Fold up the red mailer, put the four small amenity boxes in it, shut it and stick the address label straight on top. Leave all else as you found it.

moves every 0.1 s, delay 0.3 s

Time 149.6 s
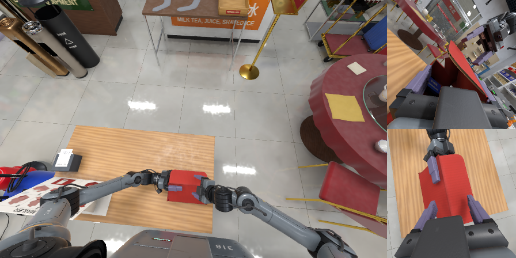C569 R502689247453585523512481597075e609636199 L487705251600499493494436423094e386632232 E506569

hold
R501500500501500500500
R500500501
R500504502499500500500
R499511503498501500500
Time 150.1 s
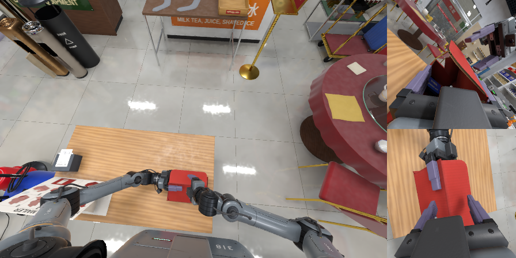C569 R496689247464589529507472596075e602640206 L487706251600499493494436423094e386632232 E506569

R499516503497501500500
R499516505497501500500
R500514503497501500500 L490500501
R500507502 L468499503
L451498504
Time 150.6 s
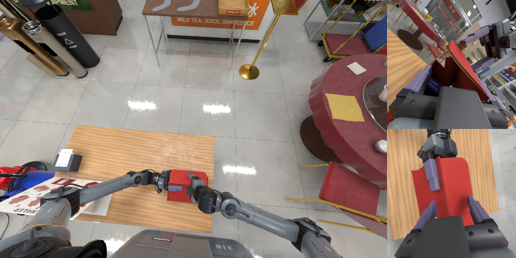C569 R495694249465589527507474596075e600641204 L487706251600499493494436423094e386632232 E506569

L446498503500500501500
L452499497502499504460
L461501487505497509460
L470503479507496513460e473471485
L477504476508495515500
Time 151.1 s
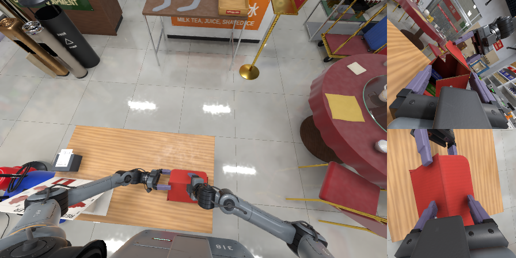C569 R495697250465590525508476597075e598642202 L468705252600500493495436423094e378625232 E506569

L481504477508495515500
L483504476508495515460
L486505476508495515460
L491506474508495515460
L498509474508495516460
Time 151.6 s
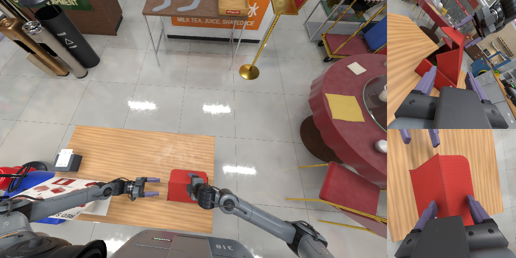C569 R495697250465590525508476597075e598642202 L452706242597525502515448416065e365610224 E506569

L508512473508495516460
L518514472508495515460
L528517471508495515500
L534519472508495515500
L536519473508496515500
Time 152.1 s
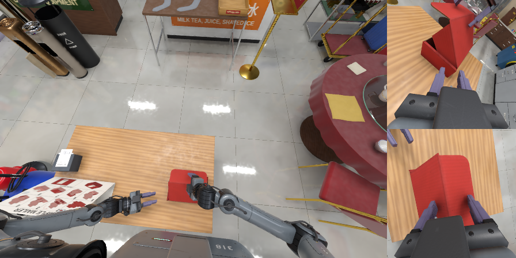C569 R495697250465590525508476597075e598642202 L449711227584551517536470412026e360603216 E506569

L538519477507496513500e528536474
L543519487505497510500e533537479
L547519497503498506500e536535484
L547518506
R499502500498500501500 L541516511500500501500
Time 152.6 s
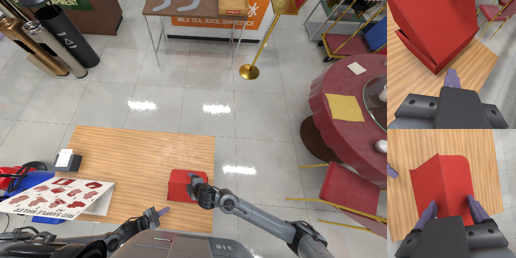C569 R495697250465590525508476597075e598642202 L467721212566568532548495413000e371619202 E506569

R498505500492500501500 L529511514
R499508497488500501500 L517507512
R499510494489501501500 L505503506
R500511492491501500500
R500512491494500500500
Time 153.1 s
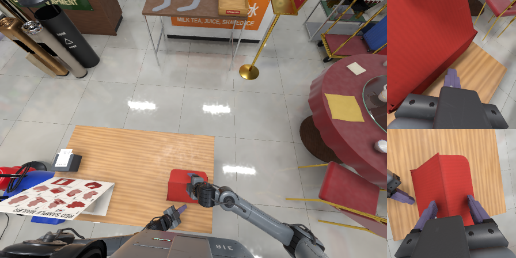C569 R495698250464591520508481598075e593644197 L491730216561571535550500413000e388634198 E506569

R499511490
R498511488502500500500
R497510488505500500500
R497508488507499500500
R499507489507500499500
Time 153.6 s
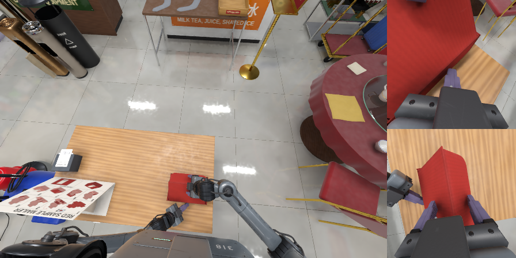C569 R495703246463593508509495599076e583647190 L492731217561571535550500413000e390635199 E506569

R501505492
hold
hold
R501505501495500501500
R502509504490500501500
